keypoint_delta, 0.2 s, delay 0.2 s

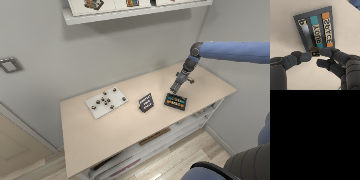R 322 697 704, -17 99 3, -65 -9 -76, 15, tips 0 -20 159, 15 19 161, -15 15 158. Camera 807, 0 70 71, 100 0 0

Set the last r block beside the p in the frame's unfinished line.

R559540496488499484512501504t500503498i500494498m500500500
